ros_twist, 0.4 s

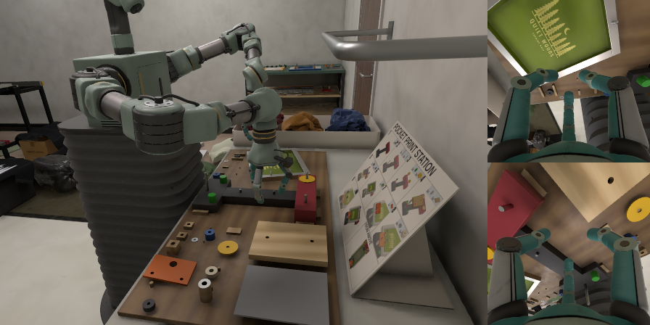R 504 -201 113, 1 0 -100, -96 -29 -1, 64, tips 0 -40 147, 35 20 147, -34 20 147. L 416 178 141, 0 0 -100, 34 -94 0, 39, tips 0 27 147, 24 -14 146, -24 -14 146. Base. Camera 623 -947 521, -21 90 -39, 98 21 -6

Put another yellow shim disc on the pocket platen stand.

right_twist: {linear: {x: -0.120, y: -0.211, z: -0.067}, angular: {x: 0.01, y: -0.01, z: -0.88}}
right_gripper: {position: 0.064}
right_thumb: {thumb_x: 0.000, thumb_y: 0.000, thumb_z: 0.000}
right_index: {index_x: 0.000, index_y: 0.000, index_z: 0.000}
right_middle: {middle_x: 0.000, middle_y: 0.000, middle_z: 0.000}
left_twist: {linear: {x: 0.000, y: -0.001, z: 0.000}, angular: {x: 0.00, y: 0.00, z: 0.00}}
left_gripper: {position: 0.038}
left_thumb: {thumb_x: 0.000, thumb_y: 0.000, thumb_z: 0.000}
left_index: {index_x: 0.000, index_y: 0.000, index_z: 0.000}
left_middle: {middle_x: 0.000, middle_y: 0.000, middle_z: 0.000}
cmd_vel: {linear: {x: 0.000, y: 0.000}, angular: {z: 0.000}}
